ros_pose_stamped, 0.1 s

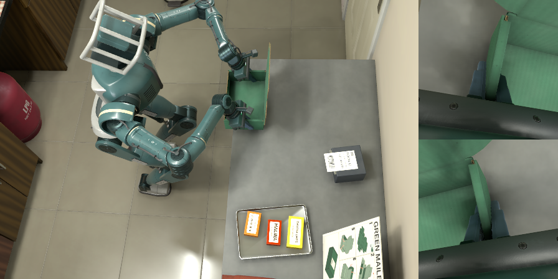R 535 -127 853, 49 -2 -87, -2 -100 0, 11. L 537 113 841, 48 0 -88, 0 -100 0, 9. Base. Camera 655 -1036 2591, -15 43 -89, 99 9 -12
right_pose: {position: {x: 0.5354, y: -0.1268, z: 0.8535}, orientation: {x: 0.967, y: -0.011, z: 0.256, w: 0.005}}
right_gripper: {position: 0.0105}
left_pose: {position: {x: 0.5371, y: 0.1131, z: 0.8414}, orientation: {x: 0.969, y: -0.001, z: 0.248, w: 0.001}}
left_gripper: {position: 0.0087}
base: {forward: 0.0000, left: 0.0000, turn_left: 0.000}

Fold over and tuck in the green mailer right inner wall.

right_pose: {position: {x: 0.5364, y: -0.1276, z: 0.8395}, orientation: {x: 0.967, y: -0.015, z: 0.255, w: 0.012}}
right_gripper: {position: 0.0097}
left_pose: {position: {x: 0.5370, y: 0.1140, z: 0.8385}, orientation: {x: 0.966, y: -0.015, z: 0.260, w: 0.005}}
left_gripper: {position: 0.0051}
base: {forward: -0.0002, left: 0.0001, turn_left: 0.000}
